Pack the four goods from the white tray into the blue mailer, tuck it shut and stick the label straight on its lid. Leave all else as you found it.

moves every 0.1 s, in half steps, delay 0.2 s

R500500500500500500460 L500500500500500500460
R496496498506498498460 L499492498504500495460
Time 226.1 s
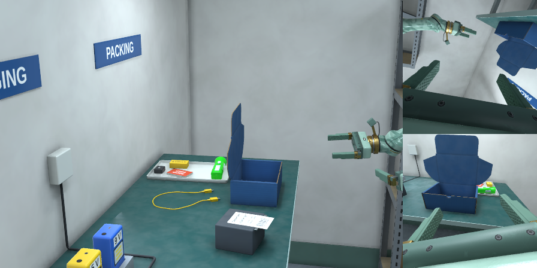C515 R614630675401507511508473596110e731593686 L634613569484507598402513483110e706608481

R489490495515494497472 L499480496509502486460
R480480493529488496500 L497464492517504473471
R471472491541484495500 L493448488523506463500
R467464489550480493500 L490434483528510454500
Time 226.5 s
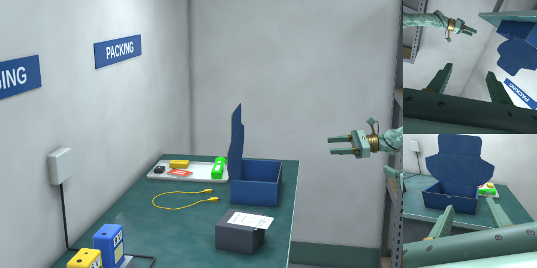C515 R613629674401508508505466594061e730593687 L634610569485504599403521484050e706609481

R466460488554476493500 L487424479530512450500
R466456488555474494500 L482418479531512447500
R469452488555472497500 L476412478531512447500
R471448487553470498500 L468404476533514446500e464520522
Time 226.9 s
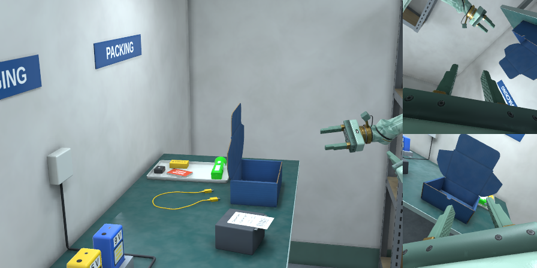C515 R606621672401512497490435575061e726589691 L632596565490488599415553498045e703610481

R474448485553466498500 L458396476531512447500e455524526
R477448482552464499500 L447396479526506454500e443522524
R479450481549462499500 L437402485517498463500e430520519
R482454479548462497500 L434418491508490477500e427514512
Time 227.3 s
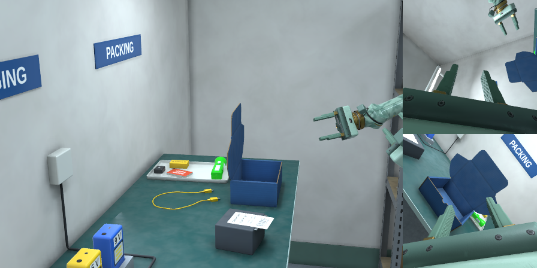C515 R600611669404517480476412541061e719578699 L624576560491471595442579519045e695614484

R484462482548462494500 L438440496500484493500e431500487
R489470485545464494500 L453458500495484504500e430460412
R494478492541468495500 L463474500493484508500e429418356
R495484494538472494500 L467484499489482508500e435406364
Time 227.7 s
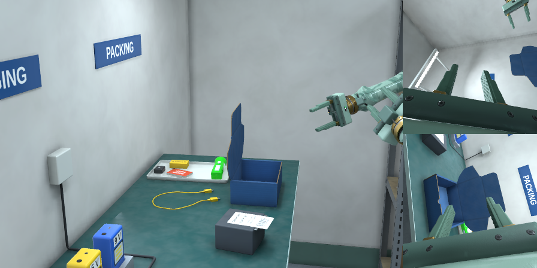C515 R597603665412529463468405502061e712565705 L611561559481469593451585518045e680616485

R495488496541470495500 L459484498485476513500e429396391
R496492501546466496500 L450476500482470523500e418374399
R498494501548462497500 L439468495480464530500
R500494500549460499500 L433460487478458534500
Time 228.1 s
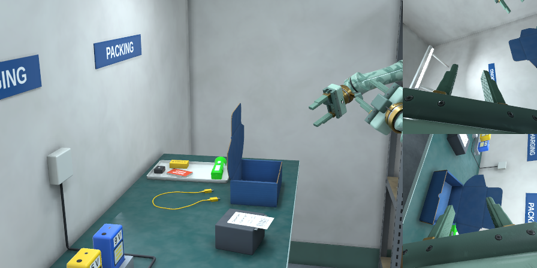C515 R596600664422544455468411467061e707560707 L604557559471475592443582504045e666598459

R502494499547460500500 L432448475480454534500e434354457
R503496500546458501500 L428442463485448533500e459400481
R503496500543456501500 L426444457486448525500e472442496
R504496502543454501500 L426448450487448517500
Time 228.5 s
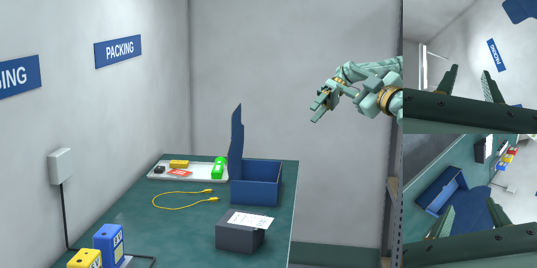C515 R595599665436560453483429432061e702560706 L590548556450478584429566475045e649568445

R504496502541454502500 L428464449484448505500
R504496502541452502500 L434482451478452497500
R502494503540452503500 L446506457467458492500
R502494503537450503500 L456524463456464490500
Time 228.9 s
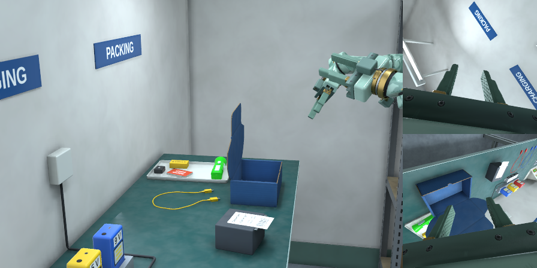C515 R596598665450574454511453413061e695560706 L575539546425481563438555444045e644558444

R502492506535450504500 L466534470446472490500
R501492504534448502500 L476538478440482492500
R501490504532448504500 L487538485438490493500
R501488504531446502500 L493536488438496493500
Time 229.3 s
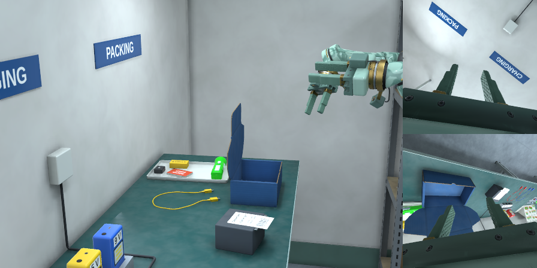C515 R596597666464584459544477413061e688560704 L566544539412504547457534416045e640554446

R502488506528450501500 L497534490436502495500
R501488504524454502500 L500532493436508495500
R501490502517464503500 L501530494438512496500
R501492502511474502500 L504528495439516498500
